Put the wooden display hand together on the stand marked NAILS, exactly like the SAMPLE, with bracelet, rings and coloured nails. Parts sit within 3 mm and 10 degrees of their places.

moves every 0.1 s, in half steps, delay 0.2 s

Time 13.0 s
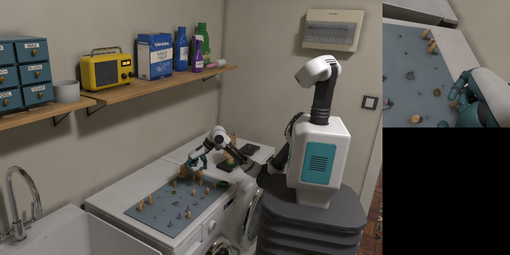C521 R512691599500600500401500484020t516522607i517571607m506543574r490540566l478539560e599685580

R459520461500448500500
R460524462500448500500
R460526462499448502500
R460530462499448502500
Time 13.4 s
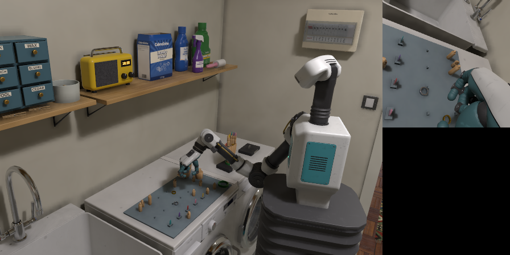C521 R502696590500600500417501444020t516522607i517571607m506543574r490540566l478539560e586680577

R462536463500450500500
R464542464500454500500
R467552466500458500500
R473558472501464503500
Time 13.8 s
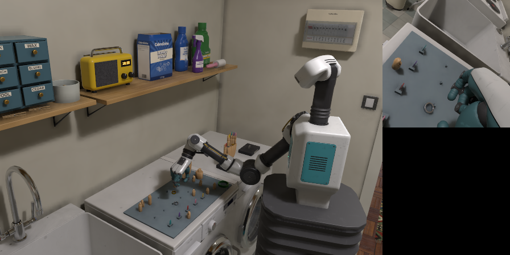C521 R495703584501600500439500421020t516522607i517571607m506543574r490540566l478539560e578676575

R483552482501476503500
R492542490502488501500
R499524494502496501500
R501508498
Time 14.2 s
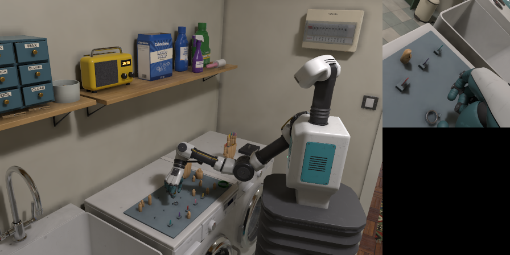C521 R490715579500600500458500409020t516522607i517571607m506543574r490540566l478539560e569670572

R503500499
R503498499500500500500
hold
hold
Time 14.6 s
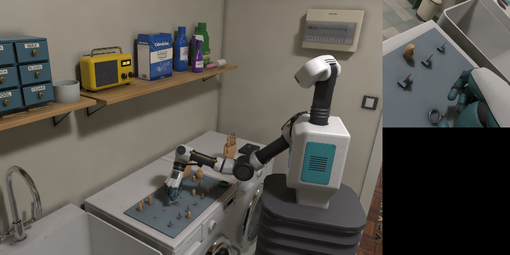C521 R489718579500600500459500409020t516522607i517571607m506543574r490540566l478539560e569669572

hold
hold
hold
R504496498
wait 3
R501506498
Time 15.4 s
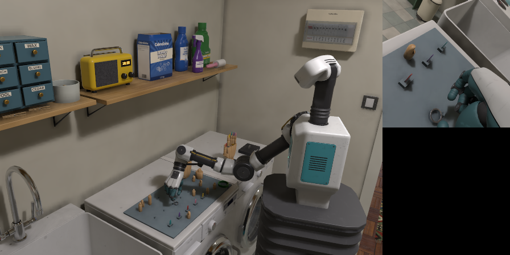C521 R490718579500600500459500409020t516522607i517571607m506543574r490540566l478539560e569670572

R500516500500498500500
R500528500
R498534499500498500500
R501530498
